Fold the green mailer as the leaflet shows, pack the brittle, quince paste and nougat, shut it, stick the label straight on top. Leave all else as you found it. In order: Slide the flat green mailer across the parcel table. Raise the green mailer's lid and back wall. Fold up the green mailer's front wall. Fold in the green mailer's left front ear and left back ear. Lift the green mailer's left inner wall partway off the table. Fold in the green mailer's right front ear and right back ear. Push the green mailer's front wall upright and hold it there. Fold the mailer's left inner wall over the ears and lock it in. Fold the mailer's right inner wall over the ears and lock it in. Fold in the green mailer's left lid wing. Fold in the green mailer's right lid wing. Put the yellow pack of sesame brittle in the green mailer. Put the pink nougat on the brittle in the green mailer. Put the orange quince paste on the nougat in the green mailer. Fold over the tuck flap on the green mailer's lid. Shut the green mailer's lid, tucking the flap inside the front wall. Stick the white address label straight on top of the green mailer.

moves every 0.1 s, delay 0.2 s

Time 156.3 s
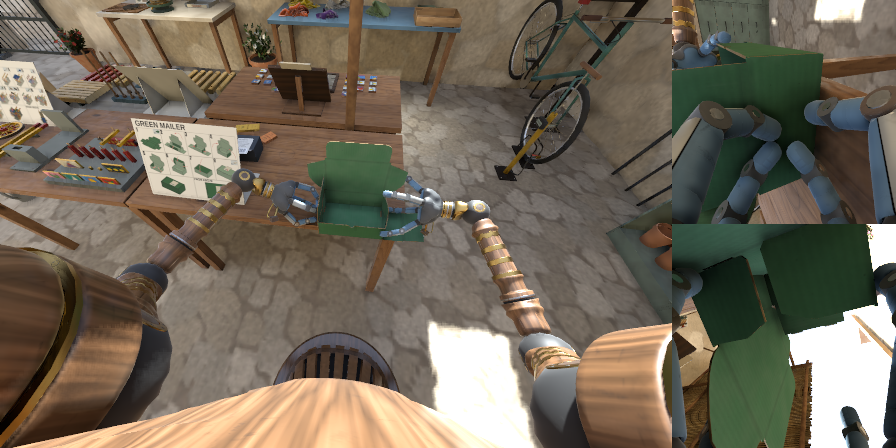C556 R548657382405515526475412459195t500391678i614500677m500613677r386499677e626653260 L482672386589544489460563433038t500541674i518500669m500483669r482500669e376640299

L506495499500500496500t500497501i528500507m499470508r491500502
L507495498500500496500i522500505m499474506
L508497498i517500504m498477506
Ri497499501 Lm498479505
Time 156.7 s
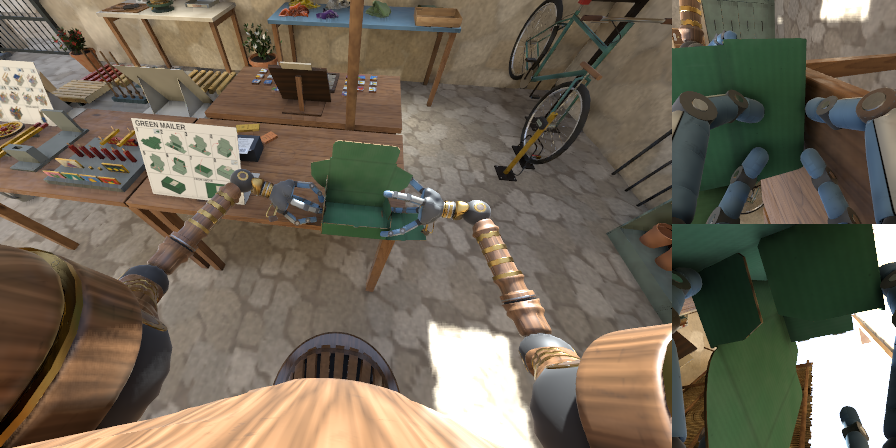C556 R549657382405515526475412459195t500390678i615501676m500613677r385500676e627653260 L482670386591541489463565433061t500543678i543500678m501461677r459500679e377641298

Rt500483493r502501501 Li509500502
Ri497498502 Li505500502m497483505
Ri496498502 L508501498i502500502
L506502499500501503500i500500501m497485505e497493508
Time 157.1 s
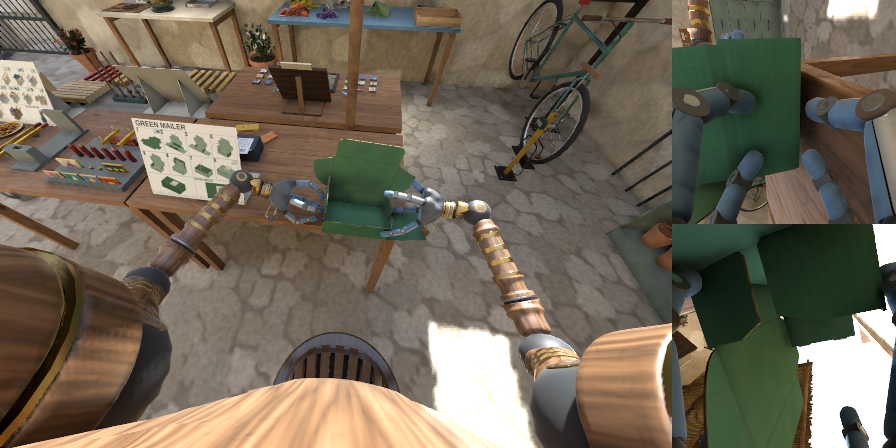C556 R549657382405515527475412459195t500390678i615501676m500613677r385500676e627653260 L482669386592538490465566433069t500543679i552500680m501454678r458500679e378642297

Rt500483492 L504503500500501506500i498500501m498487504
Rr502502501 L503504501500500508500i497500500m498488504
L503505502501500509500i495500499m498489504
L503505503501501510500i494500499m498490504
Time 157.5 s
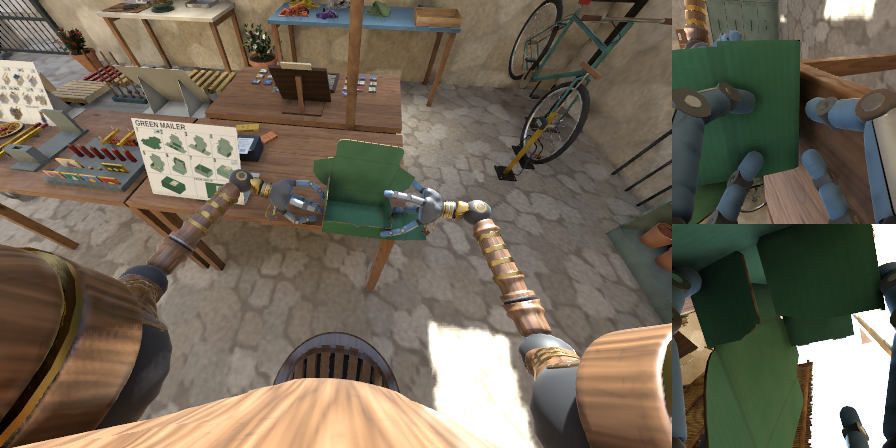C556 R549657382405515527475412459195t500390678i614500677m500613677r386500677e627653260 L481669386591541490463565433070t500543679i552500681m500453679r458500679e376640298

Rr501500501 L502505503500501510500i494500499m499491503
R497506499 L502505503501501510500i495500498m499490503
Rt500484493 L501505504501501510500m500490503
L501505503501500510500
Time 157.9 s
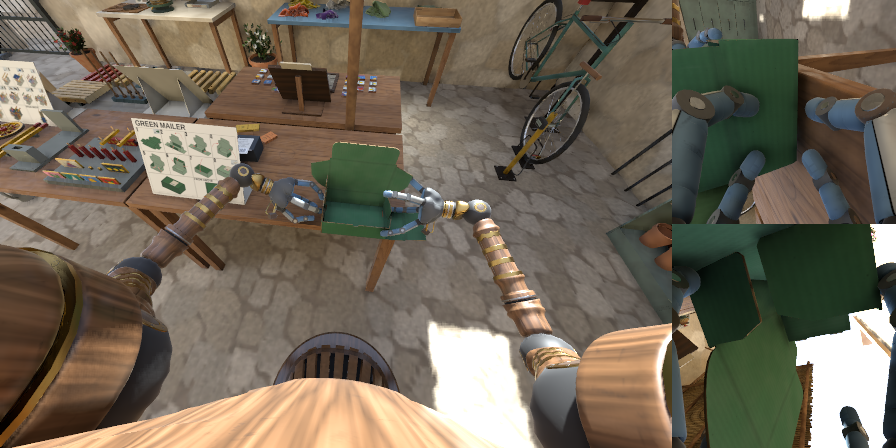C556 R549657382405516527474413459195t500389677i614500677m500613677r387501677e627653260 L480672388585551490456561434067t500543679i546500680m499456680r458500679e374635302

Rr500499500 L501504503501500509500
Rt500485493 L501502502500501506500m501490503
L502501501500501503500m501491503
Rr500500499
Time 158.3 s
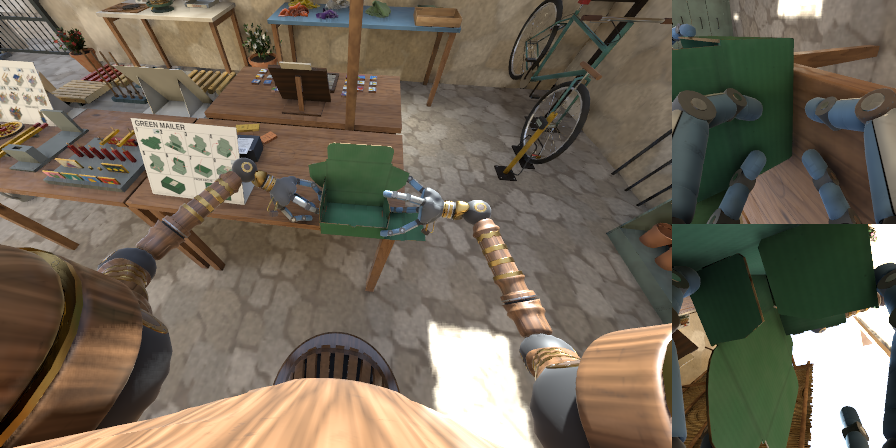C556 R549657382405516527474413459195t500389677i613500677m500613677r387501678e627653260 L479674390578562492449556435067t500543679i543500679m499456680r458500679e371630306

Rt500485494i497500500 Lm501492502
Ri498500500 L502501499500500501500m501493502
Rt500486494r499500499 L501500498502496501500e495499494
Rt500486494 L500498497506492501500m501494501
